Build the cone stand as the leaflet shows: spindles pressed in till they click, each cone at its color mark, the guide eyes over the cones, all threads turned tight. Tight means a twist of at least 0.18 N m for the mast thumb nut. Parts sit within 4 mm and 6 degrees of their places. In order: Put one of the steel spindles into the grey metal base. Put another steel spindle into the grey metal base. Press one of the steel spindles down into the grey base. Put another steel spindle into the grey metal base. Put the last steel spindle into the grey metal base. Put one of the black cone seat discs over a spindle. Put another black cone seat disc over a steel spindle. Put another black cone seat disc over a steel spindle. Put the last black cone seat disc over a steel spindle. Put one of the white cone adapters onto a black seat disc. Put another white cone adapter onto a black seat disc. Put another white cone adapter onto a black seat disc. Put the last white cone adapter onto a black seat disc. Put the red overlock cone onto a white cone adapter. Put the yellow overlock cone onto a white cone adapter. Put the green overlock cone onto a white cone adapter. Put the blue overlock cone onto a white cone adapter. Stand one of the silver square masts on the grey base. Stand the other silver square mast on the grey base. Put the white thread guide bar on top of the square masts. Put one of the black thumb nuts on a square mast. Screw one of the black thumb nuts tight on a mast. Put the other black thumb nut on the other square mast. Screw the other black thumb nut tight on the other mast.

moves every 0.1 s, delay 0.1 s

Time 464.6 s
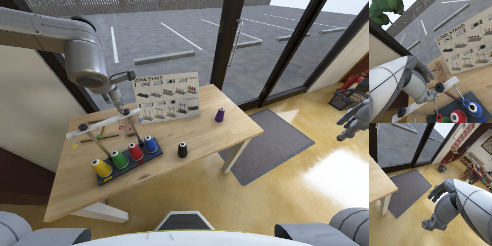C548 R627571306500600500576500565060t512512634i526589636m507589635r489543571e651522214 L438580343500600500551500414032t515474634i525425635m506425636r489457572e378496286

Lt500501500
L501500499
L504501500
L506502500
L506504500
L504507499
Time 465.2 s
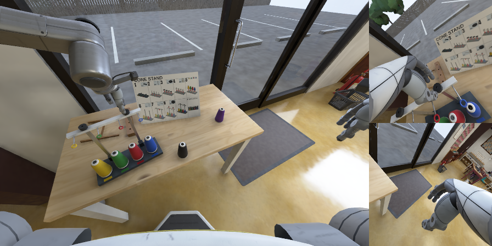C548 R627571306500600500576500565060t512512634i526589636m507589635r489543571e651522214 L440580343500600500551500414033t514474634i525425635m506425636r489457572e380496288

L501508499
L499507499
L499505498
L499503498
L499502499
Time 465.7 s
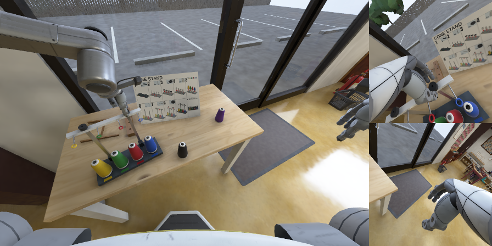C548 R627571306500600500576500565060t512512634i526589636m507589635r489543571e651522214 L441584343500600500551500414033t514475634i525425635m506425636r489457572e381497291

hold
hold
hold
Lt500497500i500504500m500505499
Lt501496500i500505500m500506499
Lt501496500i500505500m500506500
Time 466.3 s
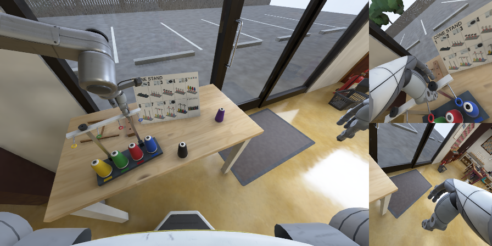C548 R627571306500600500576500565060t512512634i526589636m507589635r489543571e651522214 L441585343500600500551500414030t515473634i525427636m506427635r489457572e381498291

Lt501496500i500505500m500505500
Li500505500m500505500
Lt500501500i500505500m500501500
Lt500499500i500501500m500501500
Lt501492499i500502499m500503499r500500499
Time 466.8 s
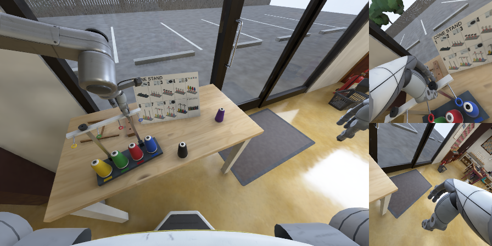C548 R627571306500600500576500565060t512512634i526589636m507589635r489543571e651522214 L441585343500600500551500414022t515472634i526433636m506433636r489457572e381498291

Lt501486497i499504498m500505498r500500497
Lt501489497
Lt501489497i499506498m500507497r500500497
Lt501489497r500500497
Lt501489498r500500497
Lt501488498r500500497
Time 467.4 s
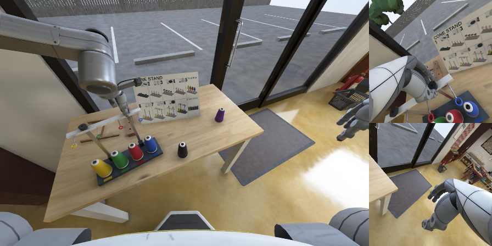C548 R627571306500600500576500565060t512512634i526589636m507589635r489543571e651522214 L441585343500600500551500414020t515469634i526433635m507433635r489457567e381498291

Lt501488497i499506499r500499497
Lt501487497r500499497
Lt501487497r500499497
Lt502480494i498510497m499510496r500499498
L499500499500501500500t503470488i497515494m499515493r500499499
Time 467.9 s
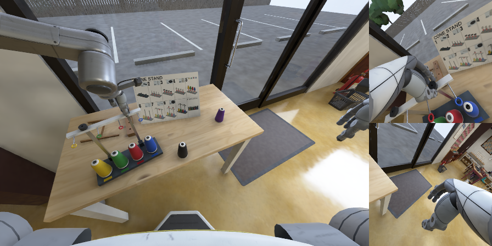C548 R627571306500600500576500565060t512512634i526589636m507589635r489543571e651522214 L441585343500600500551500414020t515469634i526433636m507433635r489456563e381498291

Lt504468488i497516494m499516493r500498499
L499499499500502499500t504466486i497518493m500517492
L499499499500503499500t504465486i497519493m500518492
L499499499500504500500t504465485
L499499499500506500500t504465485
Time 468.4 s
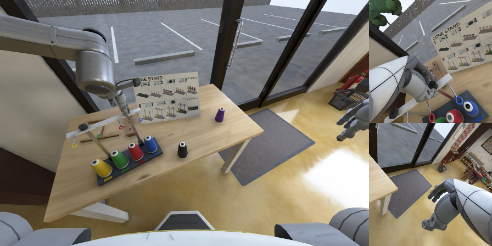C548 R627571306500600500576500565060t512512634i526589636m507589635r489543571e651522214 L441585343500600500549500413018t515468634i525434636m507434635r489454561e380498290

L500499499500507500500t504465485
L500499498501507500500t504465485
L499499498501508500500t504465485e496499494
L499499499500508500500t504466485m498516492
L499499499500508500500t504466486
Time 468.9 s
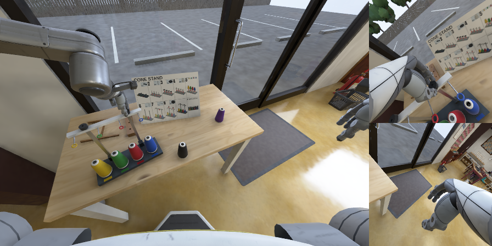C548 R627571306500600500576500565060t512512634i526589636m507589635r489543571e651522214 L441585343500600500538500408017t516468634i525433636m508435635r489454561e377498287

L500499499500508499500t504466486
L500499499500508499500t504466486m499515493
L499499499500508500500t504466486
L500499499500508500500t504466485i498520492
L500499499500508500500t504466485
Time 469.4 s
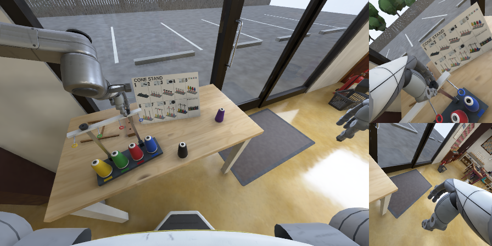C548 R627572306500600500576500565060t512512634i526589636m507589635r489543571e651522214 L441585343500600500523500403016t516467634i525433636m507437635r489454561e374500284

L499499499500508500500t503466486i497521492m499513494
L499499499500508500500t503466486
L500499499500507500500t503466486
L500499499500505499500t503466486m500512494
Lt503466486
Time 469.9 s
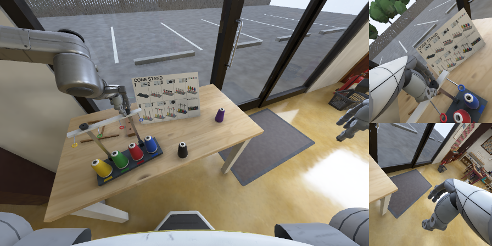C548 R627572306500600500576500565060t512512634i526589636m507589635r489543571e651522214 L441585343500600500511500401016t516467634i525432636m506438635r489454561e372501281

Lt503466486
Lt503466486
Lt503466486
Lt503466486
Lt502474491i498517494m499509496
Lt500491498i499506499m500503499
Lt500501500i500499500m500499500
hold
Li500499500m500499500
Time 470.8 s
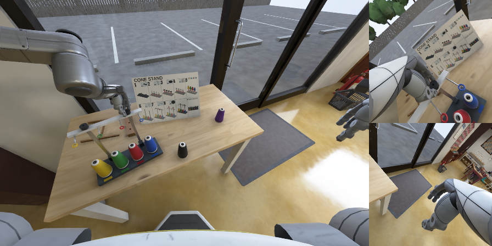C548 R627572306500600500576500565060t512512634i526589636m507589635r489543571e651522214 L441585343501600500508500400019t515469634i525431637m507437635r489454561e371501280

Lt500500499i500499500m500499500
Lt500502500i500497500m500497500
Lt499505499i500494499m500490499r500501503
Lt499506500i500496499m500487500r500502506
Lt499504500r500503507
Lt500499501m500497501r500501506
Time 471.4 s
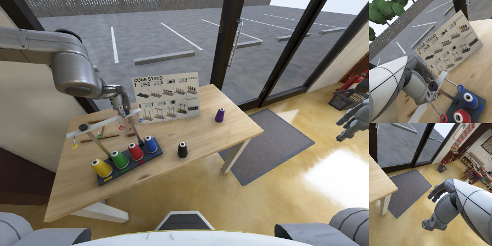C548 R627572306500600500576500565060t512512634i526589636m507589635r489543571e651522214 L441585343501600500508500400034t514475634i525425636m507425635r489455565e371501280

Lm500502500r500501504
Lr500500503
Lt500499500
hold
hold
L499487498500499500500
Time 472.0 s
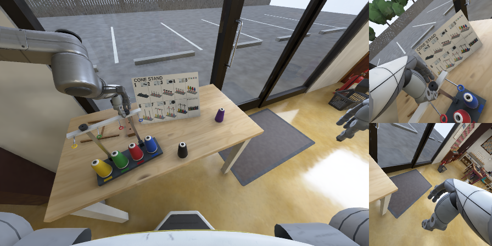C548 R627572306500600500576500565060t512512634i526589636m507589635r489543571e651522214 L441585343501600500508500400032t515474635i525425635m507425635r489456571e371501280

L497473497500498500500
L489466490500494500500m500499500
L479467481500491500500
L470477473500490500500
L462489468500489500500
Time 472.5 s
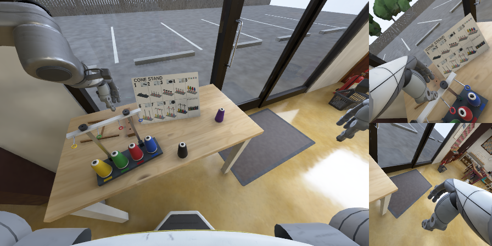C548 R627572306500600500576500565060t512512634i526589636m507589635r489543571e651522214 L435571338501600501518500402032t515474634i525425635m507424635r489456571e367499271

L459495465499489500500
L460496466499489501500
L467496471499491501500
L474497477499493501500
L482498484499495501500
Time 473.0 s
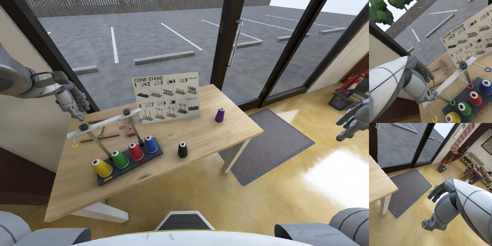C548 R627572306500600500576500565060t512512634i526589636m507589635r489543571e652522214 L416568322501600501535500406032t515474634i525425635m507424635r489456571e356509246

L488499489499496500500
L494499494
hold
hold
hold
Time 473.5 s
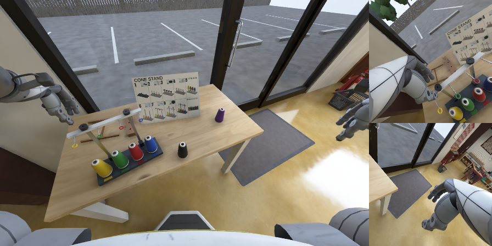C548 R627572306500600500576500565060t512512634i526589636m507589635r489543571e652522214 L412568318501600500540500408032t515474634i525425635m507424635r489456571e354513239

hold
hold
hold
hold
hold
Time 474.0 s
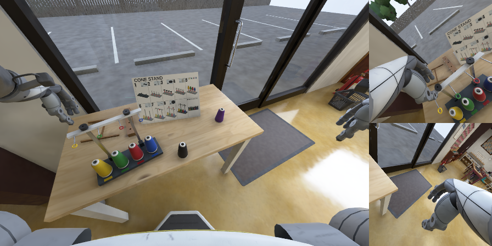C548 R627572306500600500576500565060t512512634i526589636m507589635r489543571e651522214 L412568318501600500540500408032t515474634i525425635m507424635r489456571e354513239

done
